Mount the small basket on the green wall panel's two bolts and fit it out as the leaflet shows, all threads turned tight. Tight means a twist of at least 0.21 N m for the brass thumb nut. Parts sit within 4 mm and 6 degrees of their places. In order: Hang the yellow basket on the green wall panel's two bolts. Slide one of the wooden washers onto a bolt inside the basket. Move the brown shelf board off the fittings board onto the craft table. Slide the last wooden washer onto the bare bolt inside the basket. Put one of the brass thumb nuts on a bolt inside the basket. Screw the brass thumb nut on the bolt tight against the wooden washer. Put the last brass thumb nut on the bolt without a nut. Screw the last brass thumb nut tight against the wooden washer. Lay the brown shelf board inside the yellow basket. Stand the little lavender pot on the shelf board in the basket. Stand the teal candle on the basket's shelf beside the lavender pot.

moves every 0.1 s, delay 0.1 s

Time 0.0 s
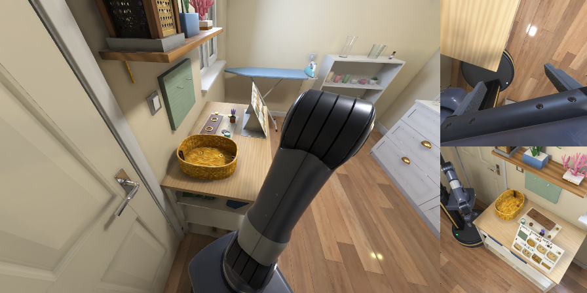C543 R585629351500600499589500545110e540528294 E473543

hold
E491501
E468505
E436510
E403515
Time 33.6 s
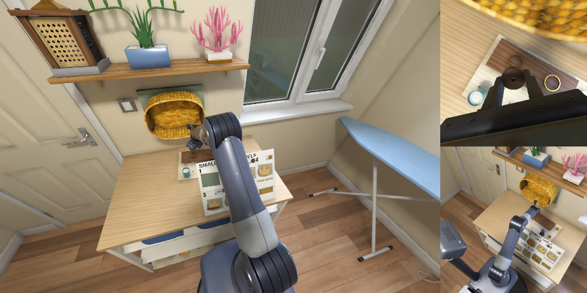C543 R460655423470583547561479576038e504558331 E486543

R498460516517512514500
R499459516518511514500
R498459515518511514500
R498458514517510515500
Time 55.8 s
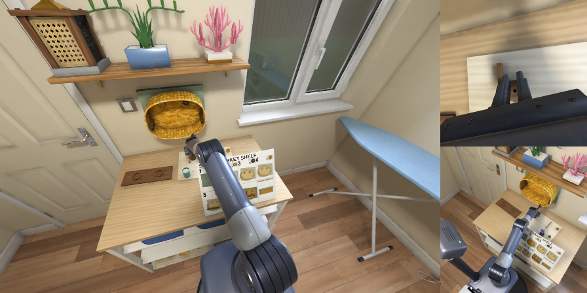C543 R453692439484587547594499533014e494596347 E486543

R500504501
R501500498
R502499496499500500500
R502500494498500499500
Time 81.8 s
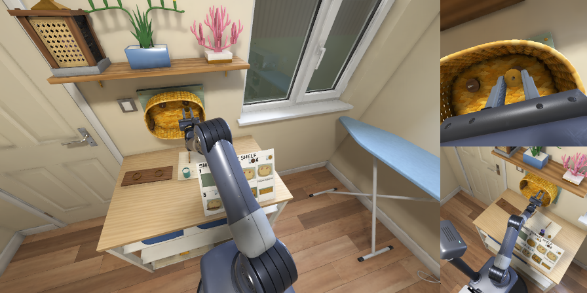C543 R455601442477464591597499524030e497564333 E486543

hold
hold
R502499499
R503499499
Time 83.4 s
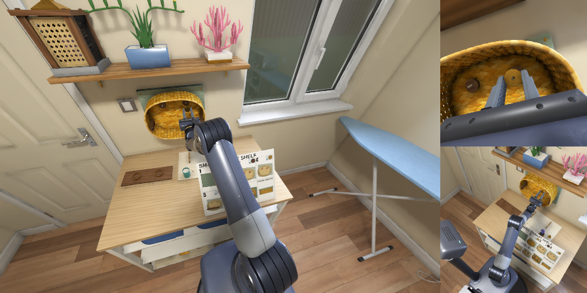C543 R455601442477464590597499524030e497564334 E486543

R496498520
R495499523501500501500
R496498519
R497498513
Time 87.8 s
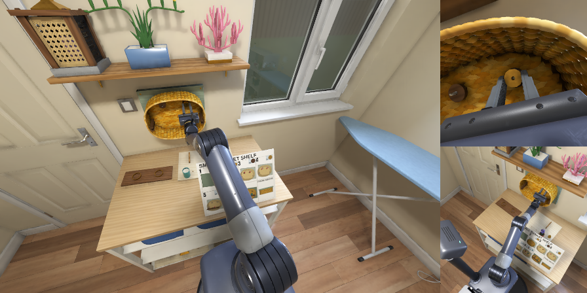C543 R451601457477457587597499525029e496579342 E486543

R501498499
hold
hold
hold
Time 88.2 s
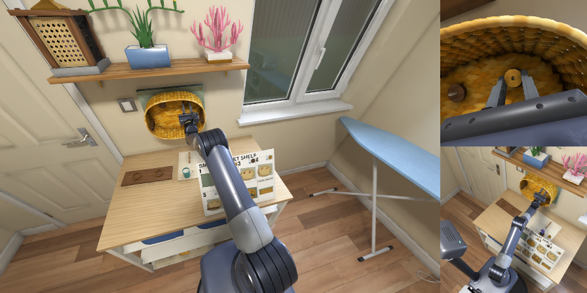C543 R451601458477458588597499525029e496580342 E486543

hold
R501497498
hold
hold
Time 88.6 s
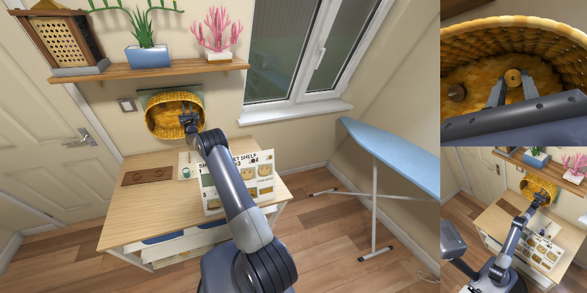C543 R451601457477458588597499525029e496579342 E486543

hold
hold
R500497503
R499497506
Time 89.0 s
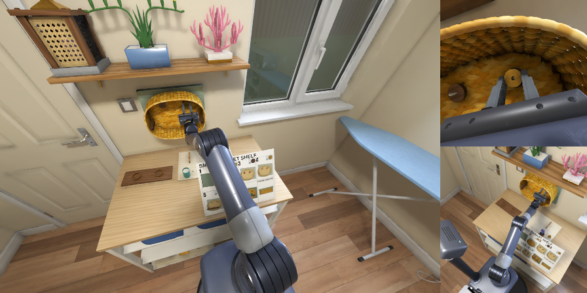C543 R451601457477458588597499525029e496579342 E486543

R500497505
hold
hold
hold
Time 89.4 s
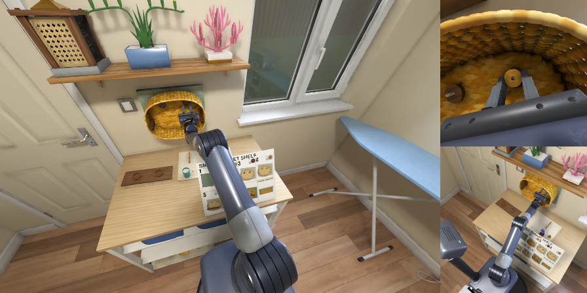C543 R451601459477458588597499525029e496581342 E486543

hold
hold
R501497500501500500514
hold
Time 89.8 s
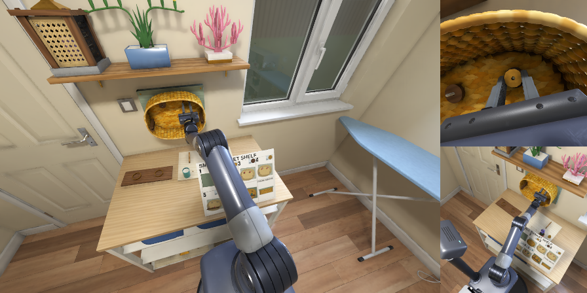C543 R451601459477458588597499525029e496581342 E486543

hold
hold
R501500499499500500500
R501500499496500499500
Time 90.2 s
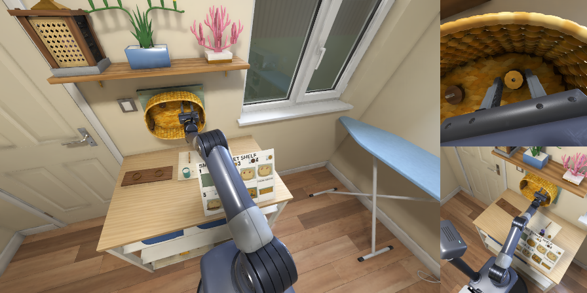C543 R451600459477457588597499525043e496581343 E486543

R501499499493500498500
R501499498489500498500
R501499498486500497500
R502499497484500496500
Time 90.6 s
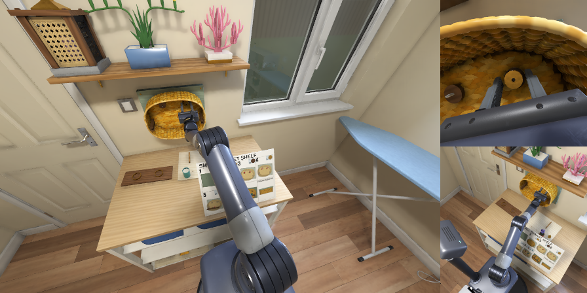C543 R451601459476467591597499525043e496576340 E486543

R502499498483500496500
R501499497485500496500
R501500497488500497500
R501500498492500498500
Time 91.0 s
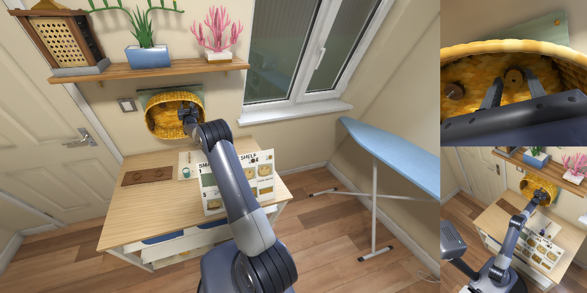C543 R451601459475491596597499525043e498566335 E486543

R501498499498501489500
R501499499506501469500
R501499499511500453500
R502499499513500448500
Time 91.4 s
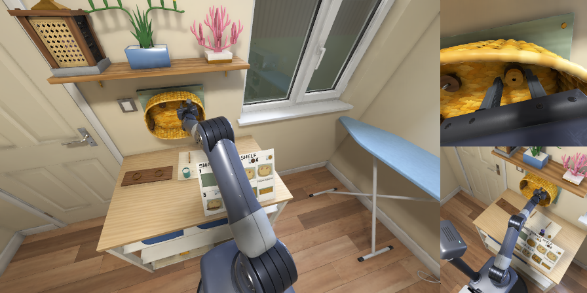C543 R451601458475500597595478524043e499563333 E486543

R502498499514500448500
R501499499514501448500
R501499499514501447500
R501499499514500448500
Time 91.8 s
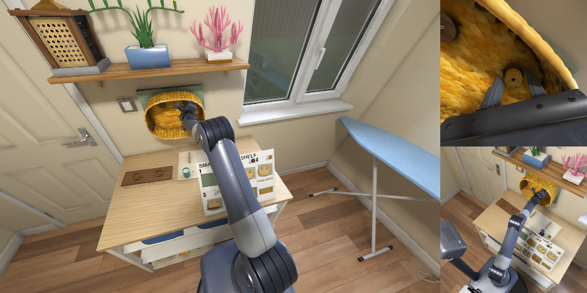C543 R451601458475500597550414513043e499563333 E486543

R502498499514500447500
R501499499514500447500
R501499499514500448500
R501499499514500449500
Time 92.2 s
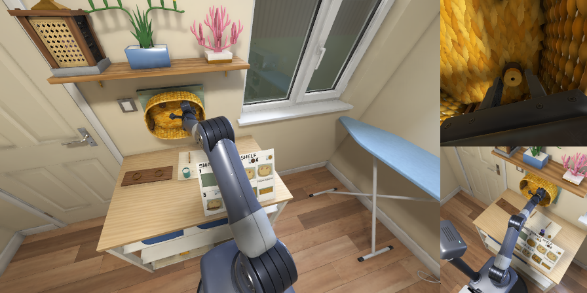C543 R451601458475500597473404493043e499563333 E486543

R501499499511501457500
R501499499506501478500
hold
hold
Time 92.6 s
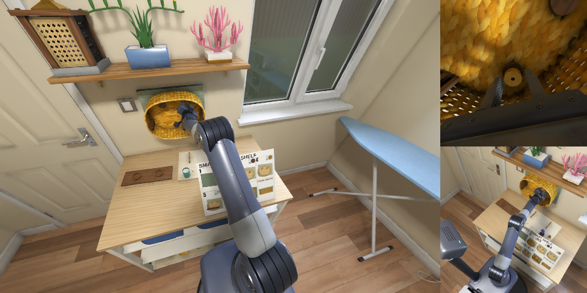C543 R451601458476500597425437481043e499563333 E486543

hold
hold
hold
hold
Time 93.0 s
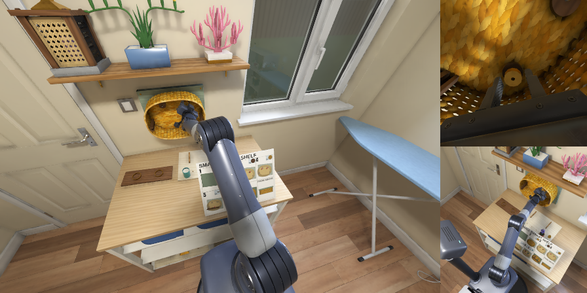C543 R451601458476500597425437481043e499563333 E486543

hold
hold
hold
hold
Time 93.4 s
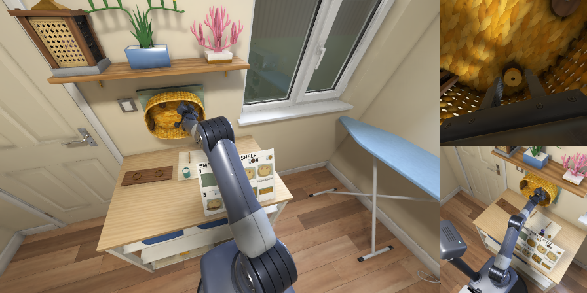C543 R451601458476500597425437481043e499563333 E486543

hold
R501499499500500500460
R501499499500500500460
R501498499500500500460
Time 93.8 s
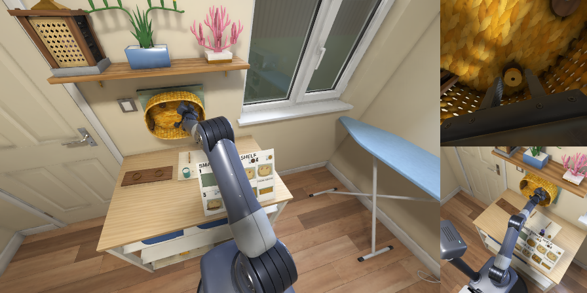C543 R451601458476500597425437481040e499563333 E486543

R501498499
hold
R501498500
R501498500500500503500
